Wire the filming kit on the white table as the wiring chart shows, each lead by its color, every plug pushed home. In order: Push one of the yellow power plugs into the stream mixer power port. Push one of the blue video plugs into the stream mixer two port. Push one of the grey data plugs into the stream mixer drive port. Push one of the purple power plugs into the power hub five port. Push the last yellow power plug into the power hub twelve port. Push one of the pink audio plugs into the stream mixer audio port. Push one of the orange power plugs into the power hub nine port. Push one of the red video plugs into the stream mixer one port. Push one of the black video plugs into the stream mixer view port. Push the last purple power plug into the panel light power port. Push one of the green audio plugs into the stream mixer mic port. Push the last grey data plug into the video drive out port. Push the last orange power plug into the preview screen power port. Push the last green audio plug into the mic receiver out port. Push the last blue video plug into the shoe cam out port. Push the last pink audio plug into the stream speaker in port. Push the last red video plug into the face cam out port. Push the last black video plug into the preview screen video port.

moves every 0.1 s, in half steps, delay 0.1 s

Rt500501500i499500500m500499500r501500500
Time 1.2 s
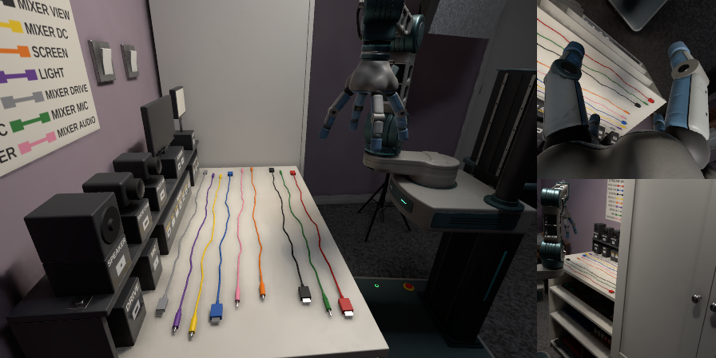C524 R557539407500600500497500400160t500407658i593500658m500593658r407500658e595483467

Rt500511501i497500500m500497500r503500500
Rt500533506i477500506m500477506r523500506
Rt500542505i477500506m500477506r523500506
Rt500541501i477500505m500477505r523500505
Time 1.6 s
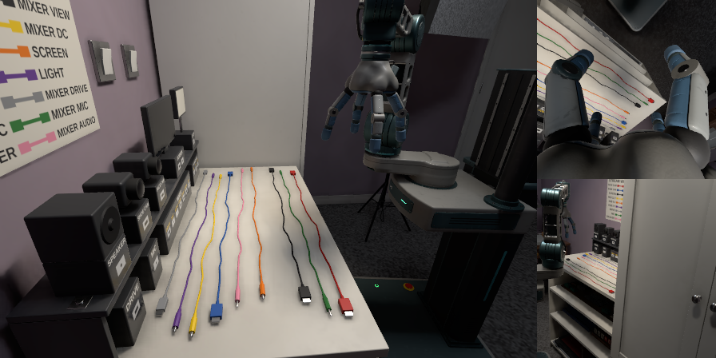C524 R557539407500600500497500400134t500429662i582500661m500582661r418500661e595483467

Rt500536496i476500502m500476502r524500502
Rt500531495i476500501m500476501r524500501
Rt500521496i476500500m500476500r524500500
Ri477500498m500477498r523500498
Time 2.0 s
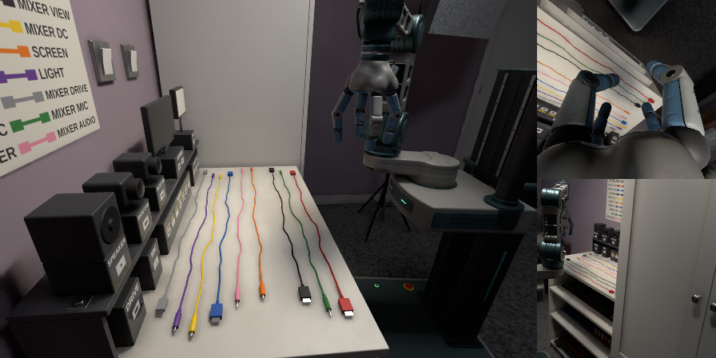C524 R557539407500600500497500400059t500475659i553500664m500553664r447500664e595483467

Ri477500496m500477496r523500496
Ri477500495m500477495r523500495
Ri482500495m500482495r518500495
hold
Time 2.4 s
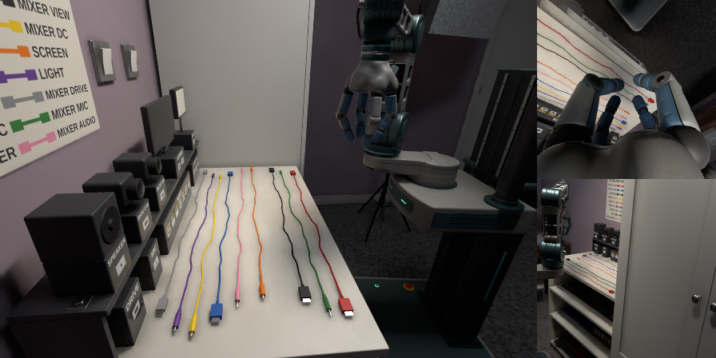C524 R557539407500600500497500400025t500482658i526500661m500526661r474500661e595483467

hold
R498500499
R486504496496506500500
R456514486490518502500
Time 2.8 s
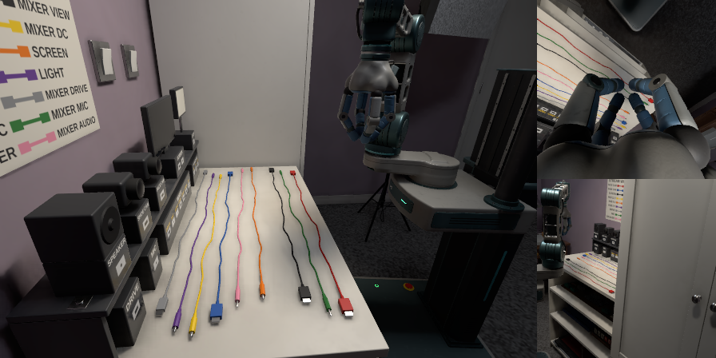C524 R556539407500600500497500400018t500482658i518500658m500518658r482500658e595483466

R412528481481534507500e476504495
R364540489475548515500e466508497
R326546518477556525500e461512499
R309546549485556533500e461516504
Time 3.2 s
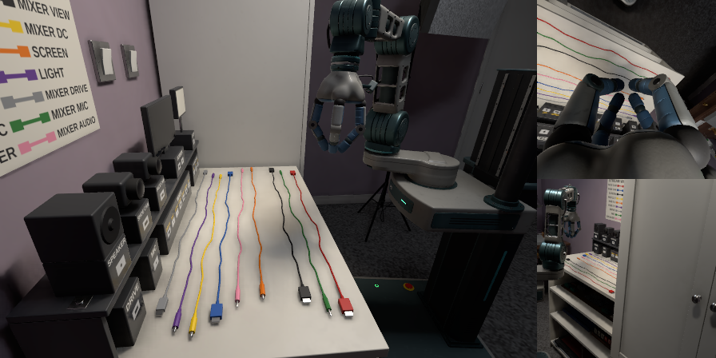C524 R534546404492599487470486406017t500482658i518500658m500518658r482500658e590484465

R322542578492552536500e465518508
R361532585497542534500e477518511
R415520564501526525500
R464508529
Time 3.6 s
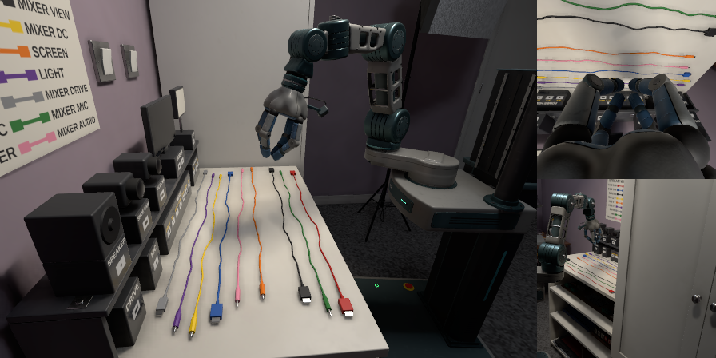C524 R501554419467594490446472421017t500482658i518500658m500518658r482500658e581488466

R492500507502504505500
hold
hold
R500500500
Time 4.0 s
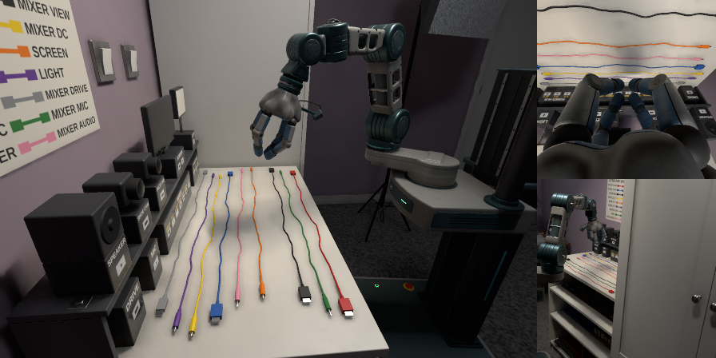C524 R498554421464593491444471422017t500482658i518500658m500518658r482500658e581488466

B500500502
B500500509
B500500521
R501500498 B500500534
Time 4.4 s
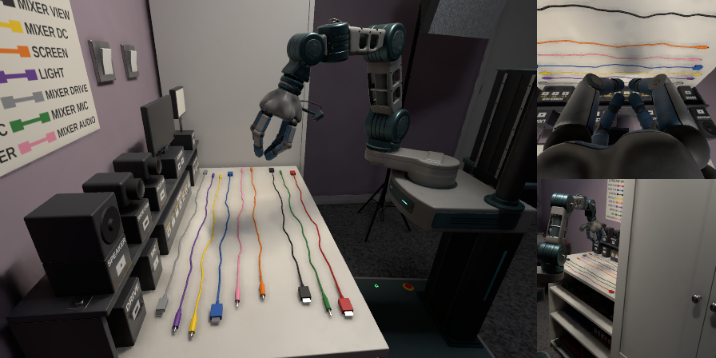C524 R499554418464593491446471421017t500482658i518500658m500518658r482500658e581488465

B500500544
R502500496 B500500552
B500500559
B500500566
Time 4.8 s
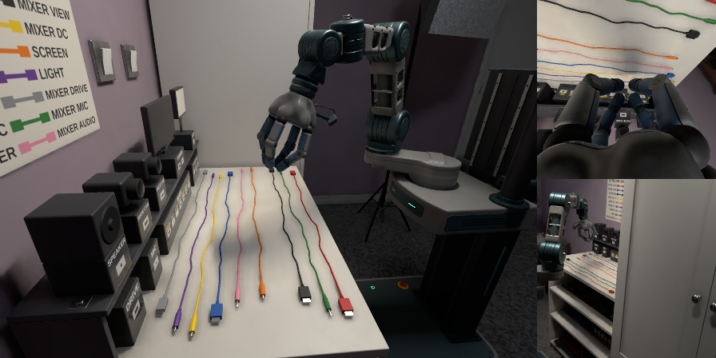C524 R506554397466593486458471414017t500482658i518500658m500518658r482500658e581488456

B500500571
B500500575
R501500498 B500500576
B500500576
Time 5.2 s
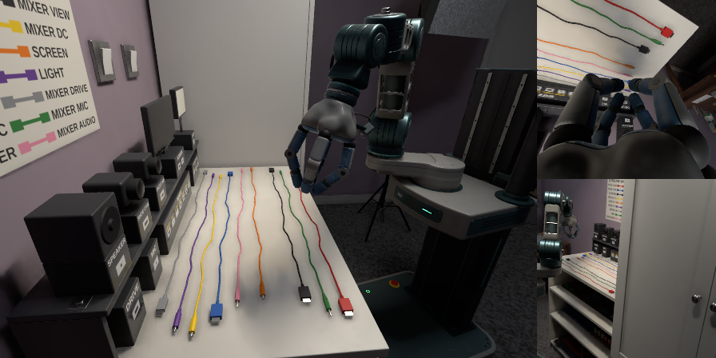C524 R524554366470593479478471407017t500482658i518500658m500518658r482500658e583488441

R500500500 B500500574
B500500571
B500500565
B500500558
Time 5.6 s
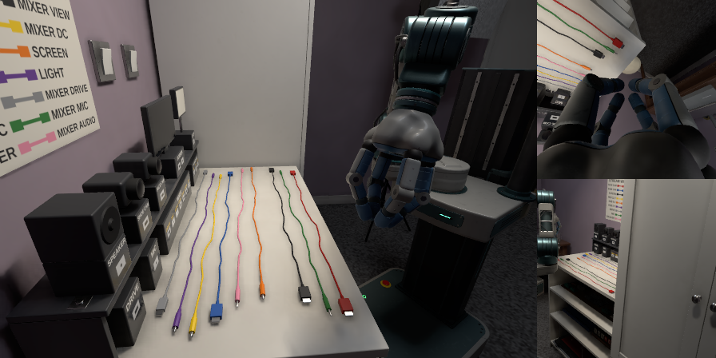C524 R548554339475593472499471404017t500482658i518500658m500518658r482500658e589488426

R499500502 B500500550
B500500541
R497500501 B500500530
B500500518
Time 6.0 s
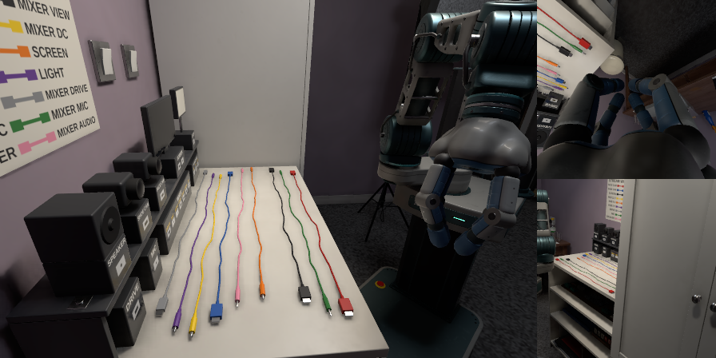C524 R566554326479593469513471405017t500482658i518500658m500518658r482500658e595488416

R497500501 B500500507
R496498503 B502500495
B507500483
B512500469
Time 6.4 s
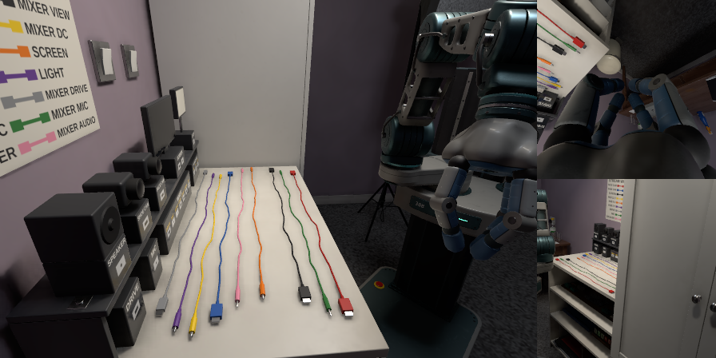C524 R567554325480593469514471405017t500482658i518500658m500518658r482500658e596488414

B516499457
R497502501 B520499446
B523499439
B526498434
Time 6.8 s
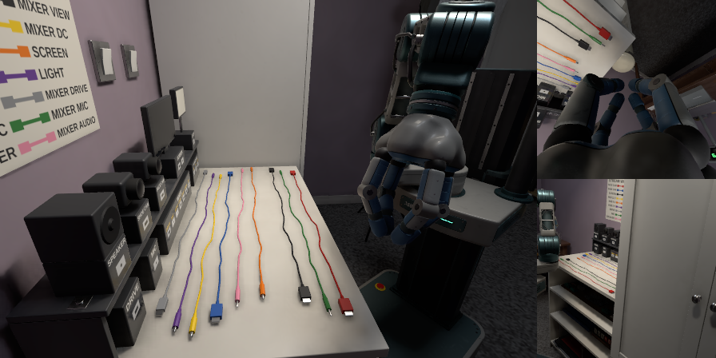C524 R542554333475593472501471404017t500482658i518500658m500518658r482500658e585488417

R499498502 B528498429
B528498428
B528498428
B527498430
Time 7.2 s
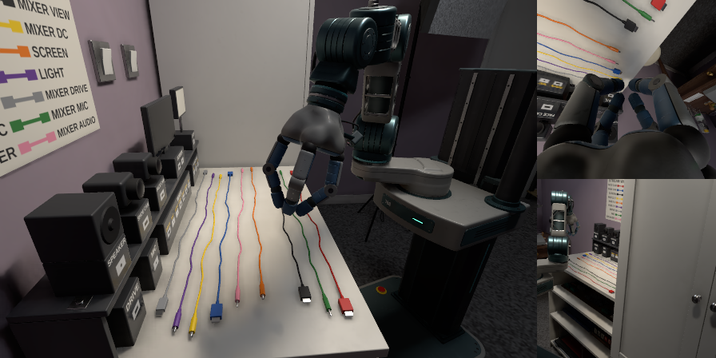C524 R507554353470593478479471406017t500482658i518500658m500518658r482500658e568488426

B525498436
B523499443
R503500499 B519499453
B515499462
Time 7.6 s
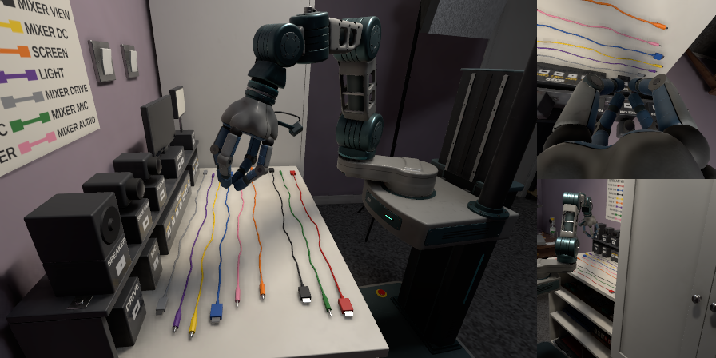C524 R481554376466593484462471412017t500482658i518500658m500518658r482500658e554488436

B511499473
B506499486
R502500496
hold
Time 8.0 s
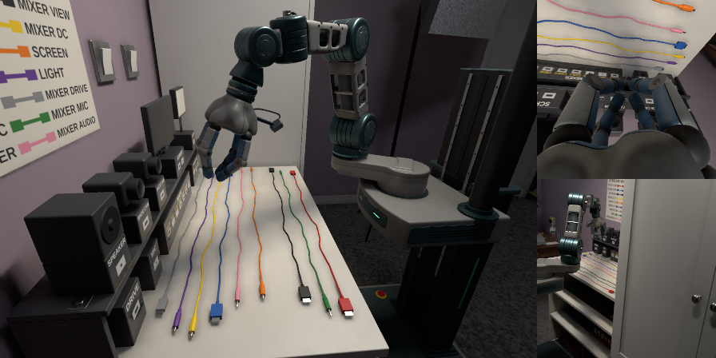C524 R472555386465593486456471415017t500482658i518500658m500518658r482500658e549488442

hold
hold
hold
R498502504498502514500 B500500500
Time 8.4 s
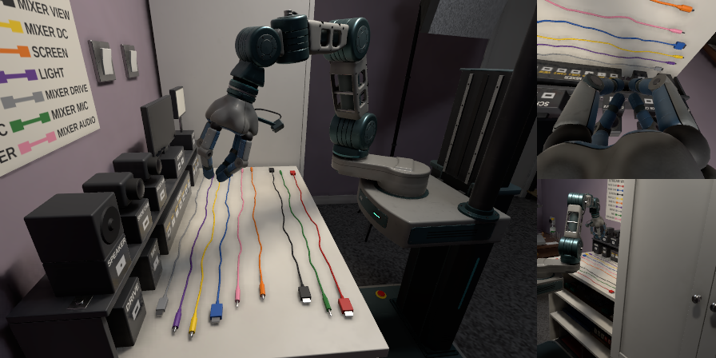C524 R473555385465593487456471415017t500482658i518500658m500518658r482500658e549488441

R494506508495504529500
R492504512493506534500
R492504512493506534500
R490506511495506535500
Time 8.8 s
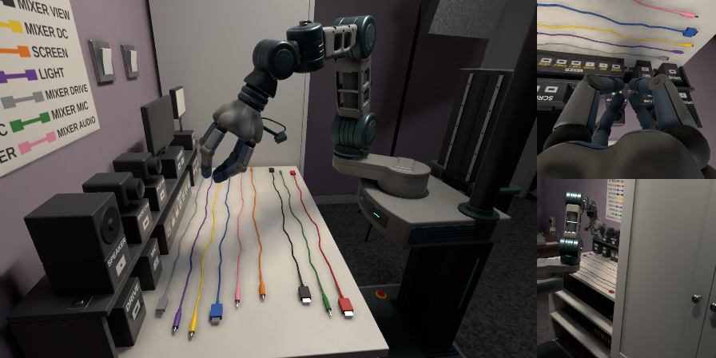C524 R471555386448584484460460418017t500482658i518500658m500518658r482500658e554487445

R493506510495506535500
R493506510495506535500
R493506510495506533500
R491508509494506532500
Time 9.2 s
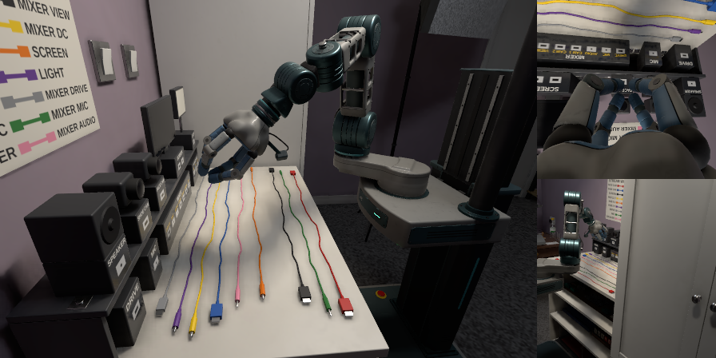C524 R469556389428567484468447421017t500482658i518500658m500518658r482500658e558486447

R490508511493506534500
R490508511495504535500
R492506507495504533500
R496504503497502521500
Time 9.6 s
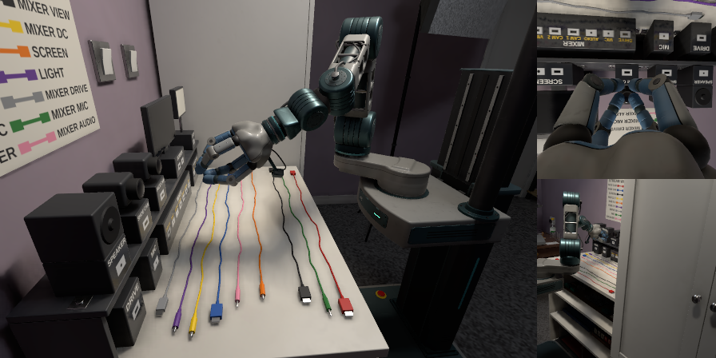C524 R466557391413547484480438425017t500482658i518500658m500518658r482500658e559487444

hold
hold
hold
hold
R498498546500504500500
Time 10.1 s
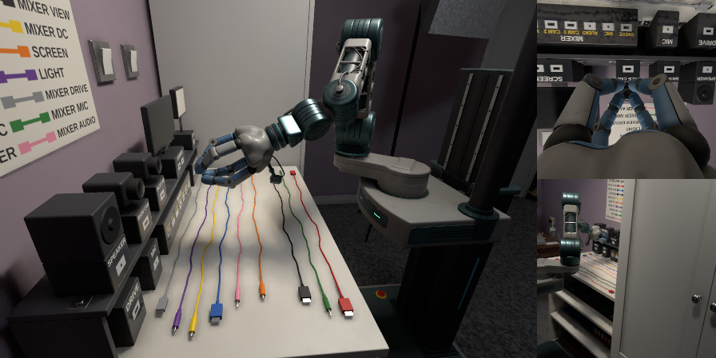C524 R466557391410542484483436425017t500482658i518500658m500518658r482500658e559488441

R496498589
R496500611500504500500
R497502609500504500500
R496502607500506500500
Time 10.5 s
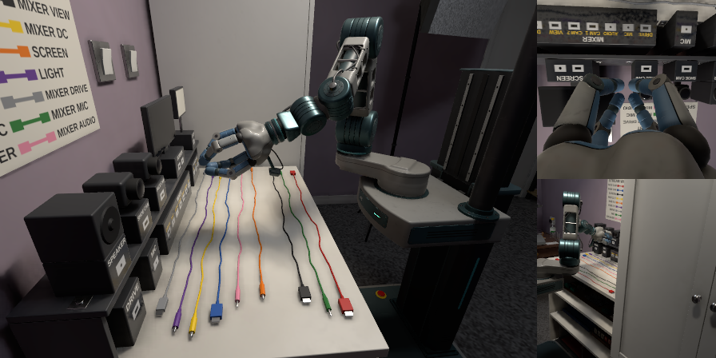C524 R465557406410541487482436426017t500482658i518500658m500518658r482500658e561486450

R497500609
R497500609501504498500
R497500609501506498500
R496500607500506500500
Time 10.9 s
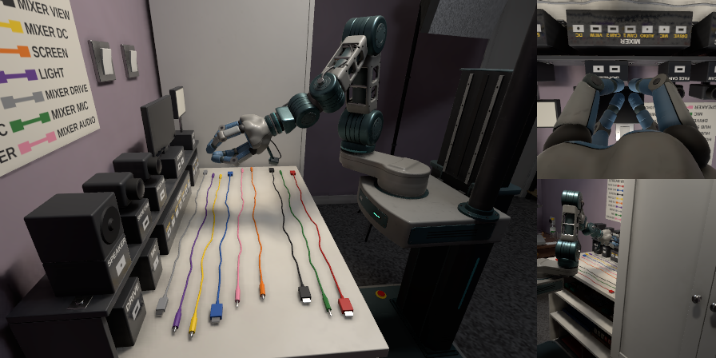C524 R465557429409541490479436426017t500482658i518500658m500518658r482500658e567484464

R497500600500504500500
R499498564
R501498522
hold
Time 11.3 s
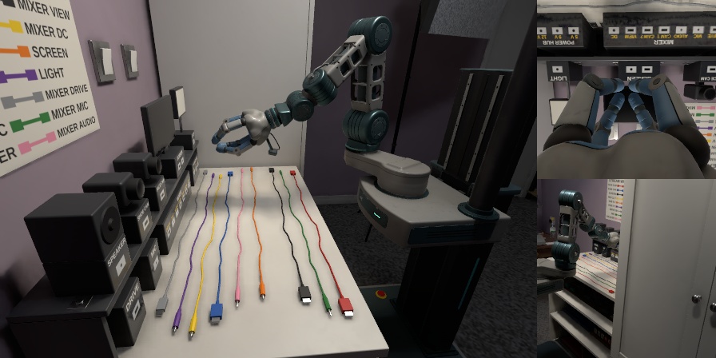C524 R464557449409541493477436427017t500482658i518500658m500518658r482500658e573483472

hold
hold
R498508504493512492500
R497514507487526485500
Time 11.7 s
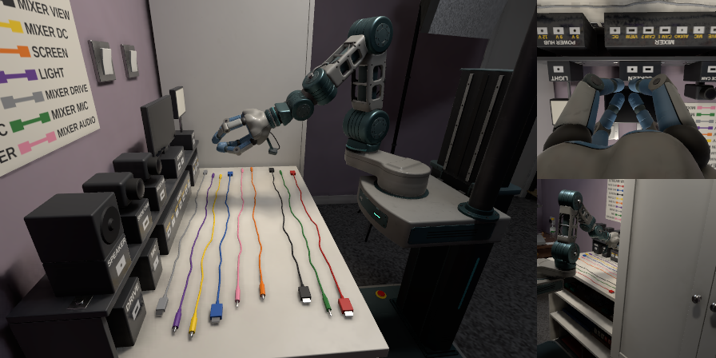C524 R464557449409541492477436427017t500482658i518500658m500518658r482500658e573483472

R495516506484530482500
R497516507485530480500
R496516509485530480500
R497516507485530480500
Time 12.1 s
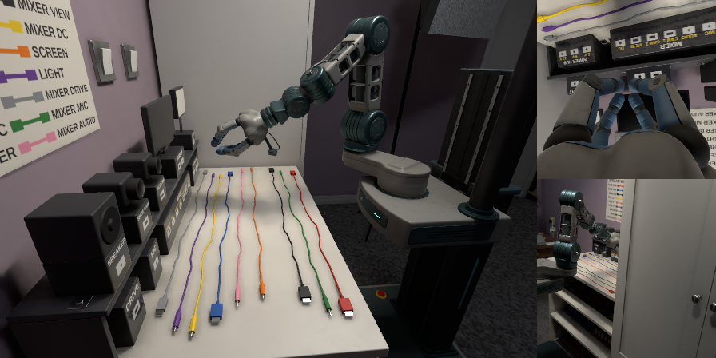C524 R464561451415552505455433441017t500482658i518500658m500518658r482500658e570483469

R497516507485530480500
R496516509485530480500
R496516509484530482500
R496516509484530482500
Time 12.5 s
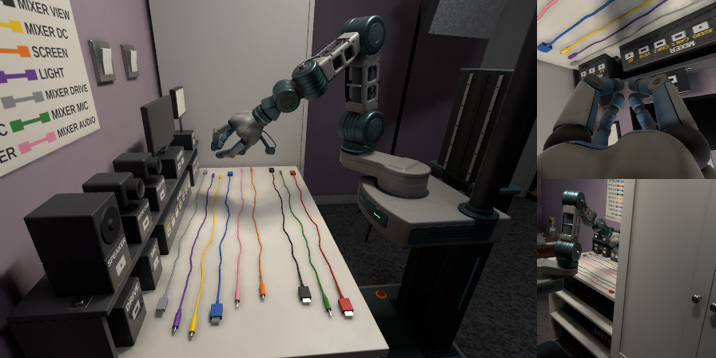C524 R463565453426566516434436460017t500482658i518500658m500518658r482500658e565484466

R496516509485528480500
R494516508485528480500
R496516509485530480500e468512489
R496516509484530482500e467514491
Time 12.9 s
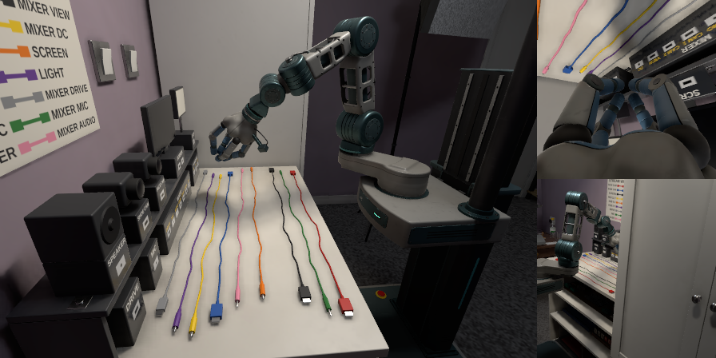C524 R463568455441577522420443483017t500482658i518500658m500518658r482500658e559485462

R496516509484528482500e464514492
R494518508485528480500
R495518511485530480500
R496516509486528482500
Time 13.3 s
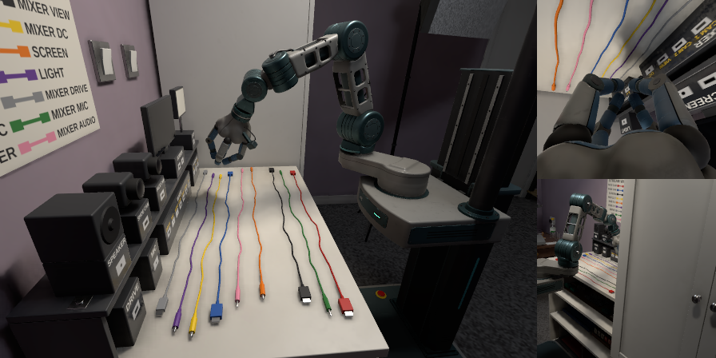C524 R462572457458587524411455508017t500482658i518500658m500518658r482500658e552488460

R497508507492516489500
hold
R502500501
hold
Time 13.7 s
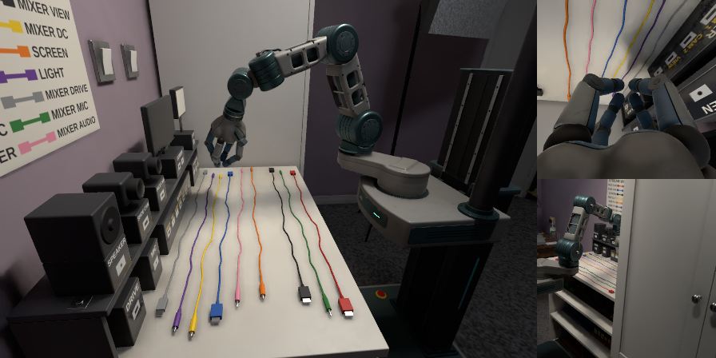C524 R462574458468592523410464522017t500482658i518500658m500518658r482500658e547490460

hold
hold
R493504528505512498500
R486508558513524495500
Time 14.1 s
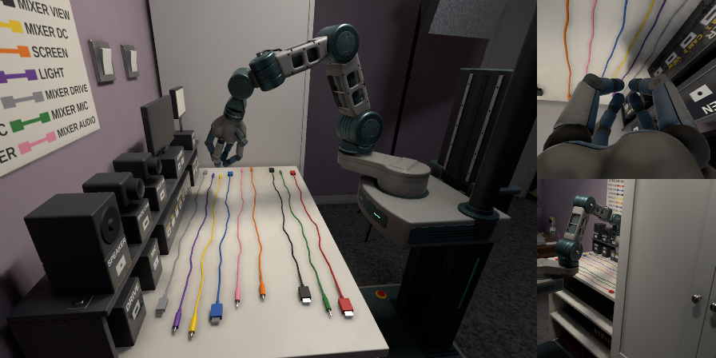C524 R462575459468592523410463522017t500482658i518500658m500518658r482500658e547490460

R480512570516528494500
R482514571518528495500
R484516572518528495500
R482516571518528495500
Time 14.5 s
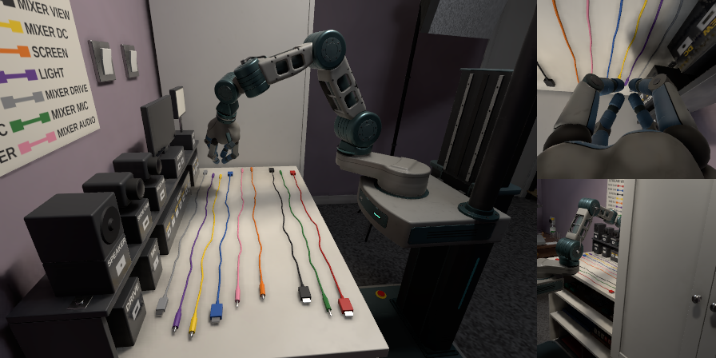C524 R459577474479590539414464536017t500482658i518500658m500518658r482500658e538493457

R480516570518528495500
R480518570517528497500
R485534564514524498500
R488546554512516497500
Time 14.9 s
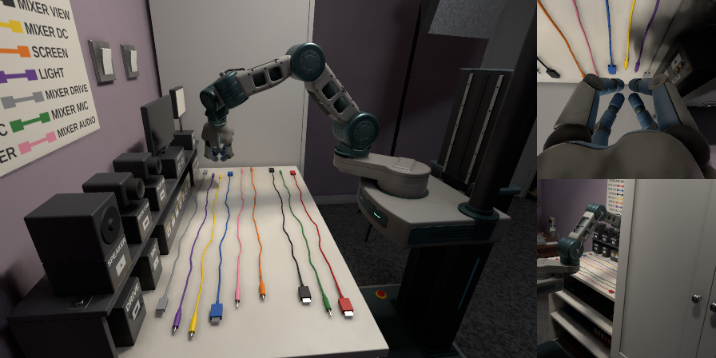C524 R455581489491585552422462549017t500482658i518500658m500518658r482500658e525501454

R494534532507508499500
hold
hold
hold
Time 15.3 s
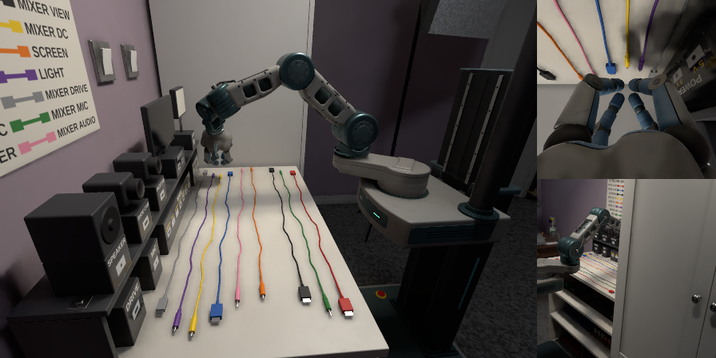C524 R454587495495583555424461552017t500482658i518500658m500518658r482500658e518507454

hold
Rt500502500i498500500m500498500r502500500
hold
Rt500502500
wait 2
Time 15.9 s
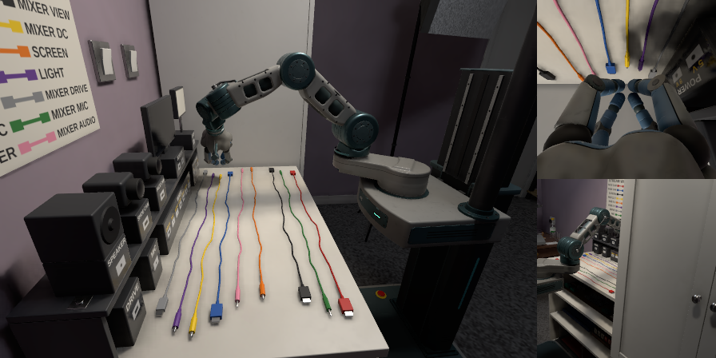C524 R454587495494583555424461552013t500484658i516500658m500516658r484500658e518507454

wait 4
R499538502
R496570505
R496564503
R500538500
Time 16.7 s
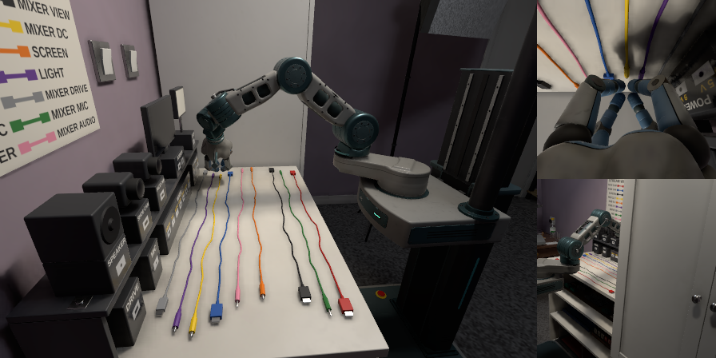C524 R453596495495583556424461552013t500484658i516500658m500516658r484500658e516510455

R501522498
R500520500
R499512502
hold
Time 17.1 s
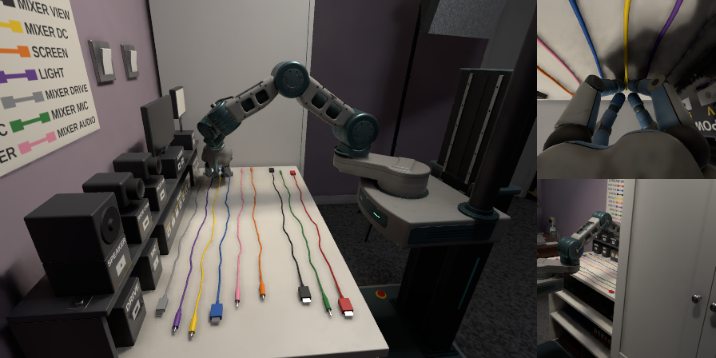C524 R453601495495583555424461552013t500484658i516500658m500516658r484500658e515512455

hold
Ri499500499
Rt500505500i494500500m500494500r506500500
hold
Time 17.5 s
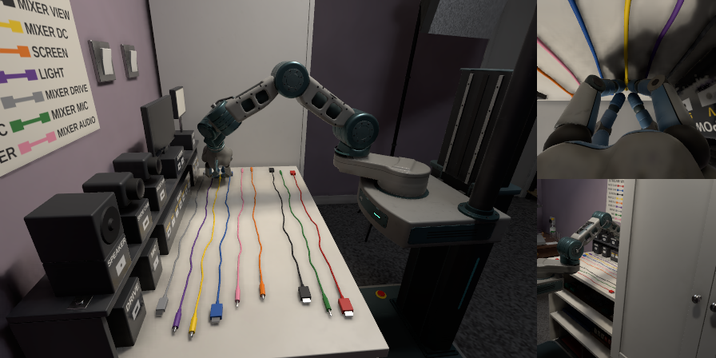C524 R453601495494583555424461552013t500484658i516500658m500516658r484500658e515512455

Rt500506500m500494500r506500500
R500502500t500507499i492500499m500494499r506500499
Rt500507499m500494499r506500499
Rt500516490i475500485m500477486r523500486
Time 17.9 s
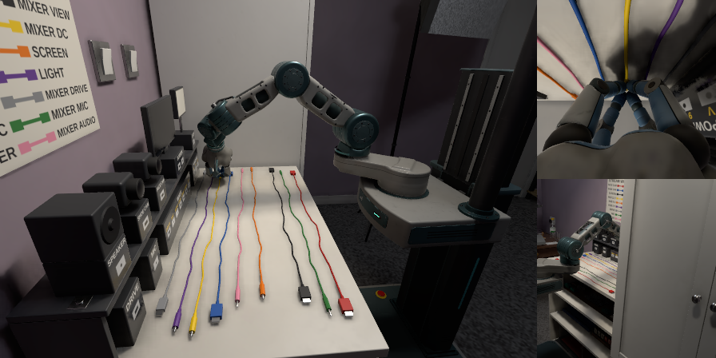C524 R453601495494583555424460552004t500488659i513500660m500511659r489500659e515512455

Rt500528479i458500466m500460467r540500467
Rt500537468i449500447m500451449r550500449
Rt500537470i449500449m500452451r548500451
Rt500533475i454500458m500457460r543500460
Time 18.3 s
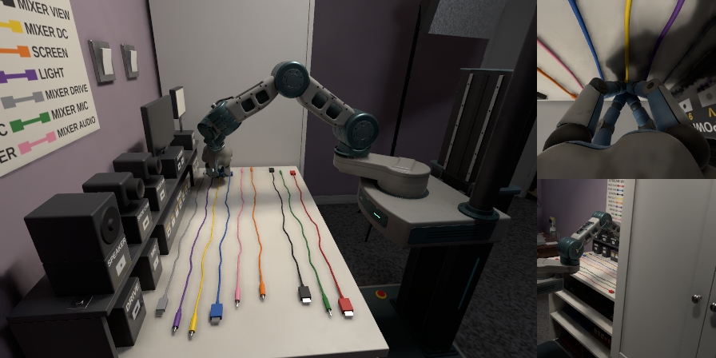C524 R453601495494583555424461552001t500488658i511500659m500508657r491500658e515512455

Rt500529480i459500466m500463469r538500468
Rt500524485i466500475m500470477r531500477
Rt500520488i471500480m500475482r526500482
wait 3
R500500500
R500494500
R500484500e505500503
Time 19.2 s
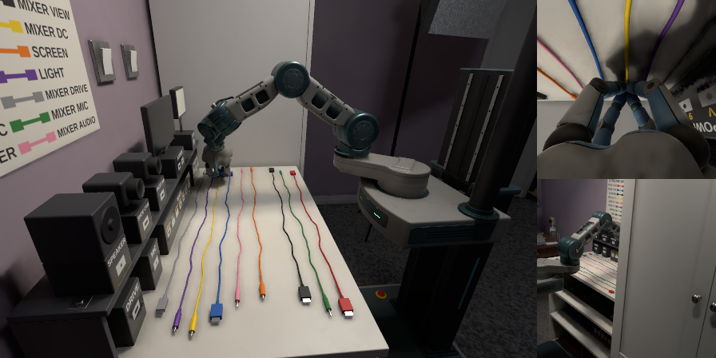C524 R453601495494583555424461552001t500488658i512500659m500509658r491500658e515512455

R500466500
R500456500
R500470500
R500490500
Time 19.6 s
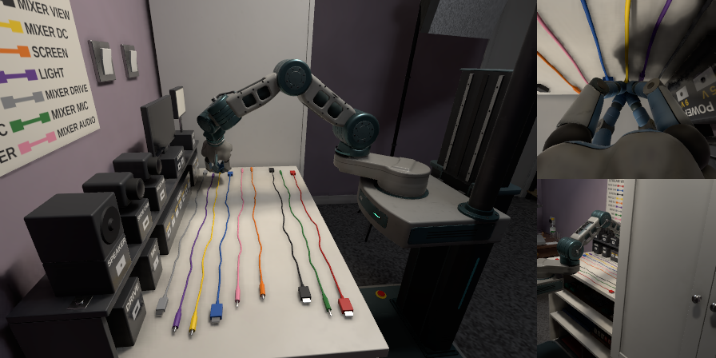C524 R453595495494583555424460552001t500488658i512500659m500509658r491500658e517510455

hold
hold
R505480489501490498500
R509464480501478498500
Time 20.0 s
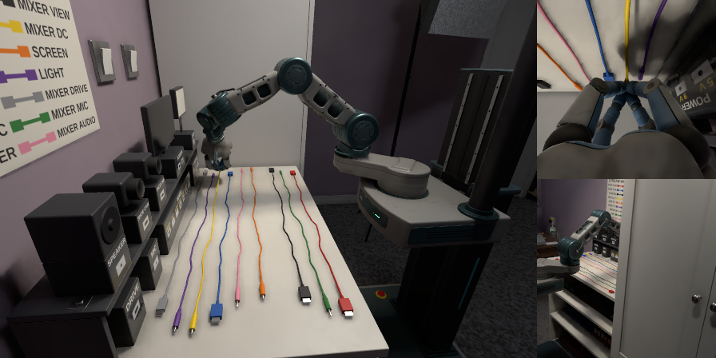C524 R453593495494583555424461552001t500488658i512500659m500509658r491500658e517510455

R508470473500468500500
R505488471500464500500t500524485i466500475m500469477r532500477
R502500468498462499500t500527482i462500470m500465472r536500471
R503500466498460499500t500530478i458500464m500461466r540500465
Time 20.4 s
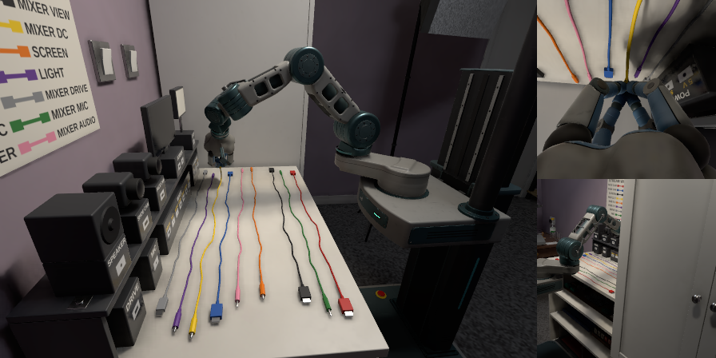C524 R454588490483583554415461534001t500488658i512500659m500508657r491500658e525503456

R505498467498460499500t500533475i454500458m500457461r543500460
R502498468499462497500t500536472i451500452m500454455r546500454
R502500468499462497500t500537470i450500449m500453452r547500451
R502500468498462499500
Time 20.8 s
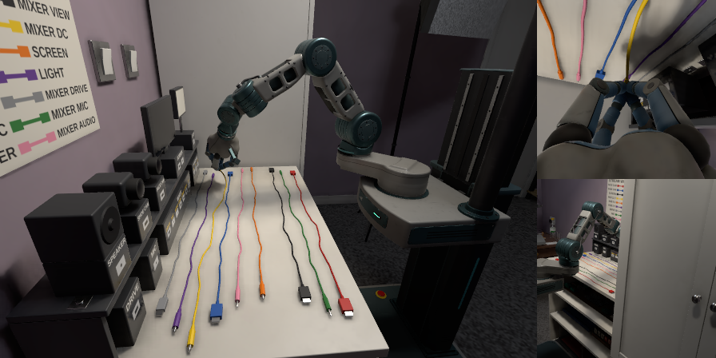C524 R455588483470583546408462509000t500488658i511500659m500508657r492500657e533498458

R504498469498462499500r547500452
R502498468498460499500
R500500467498460499500
R501500470498462499500
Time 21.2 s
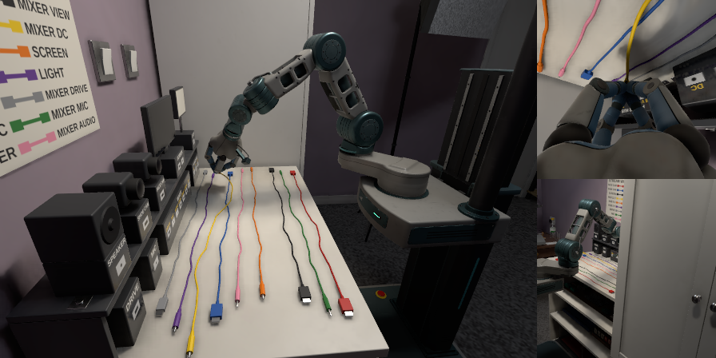C524 R455588476459584535409463482000t500488658i511500659m500508657r492500657e539494460

R502500468498462499500
R502498468498460499500
R501498470498460499500
R501498470498462499500
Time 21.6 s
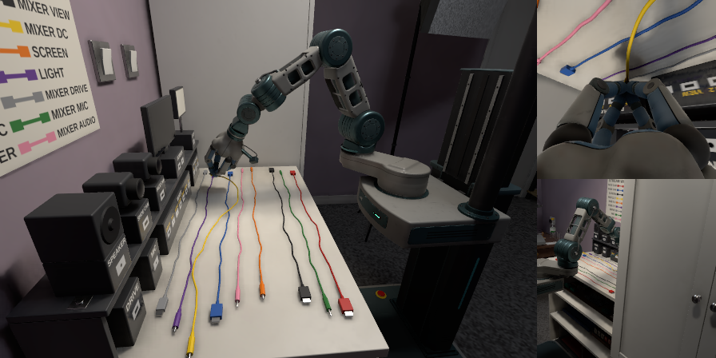C524 R455588468451584522418463457000t500488658i511500659m500508657r492500657e544492464

R502500468499462497500
R500500467499460497500
R495500469498460499500
R485504471498464499500e494512517
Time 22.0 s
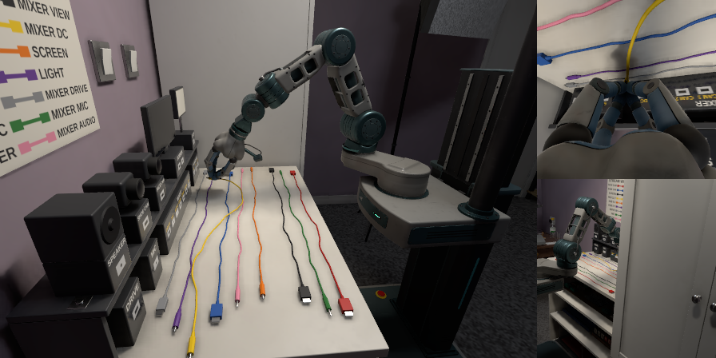C524 R455588461448585507433464436000t500488658i511500659m500508657r492500657e547491467

R463510476498474499500t500535472i451500453m500455456r545500455
R446514483498486499500i451500452m500455455r546500455
R450510490t500537470i450500449m500453452r547500452
R469504496499498502500t500534474i453500456m500456459r544500458
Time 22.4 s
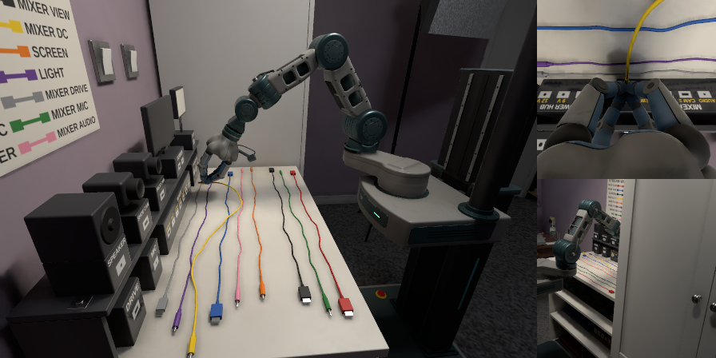C524 R448590456448585496446464424000t500488658i511500659m500508657r492500657e541495468

R485498499t500537470i450500449m500453452r547500452
R489500499t500533475i454500458m500458461r543500460
R488500497t500529480i459500467m500463469r537500469
R490498498t500524485i466500475m500470477r531500477
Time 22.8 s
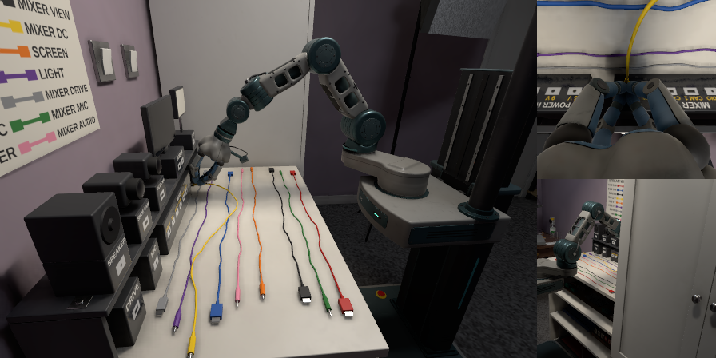C524 R443590455448585495447463424000t500488658i511500659m500508657r492500657e538497468

R489498499t500520488i471500480m500475482r526500482
R487496499t500522487i469500478m500472480r529500480
R489496499t500525484i464500473m500467475r534500475
Rt500529480i460500467m500463469r538500469
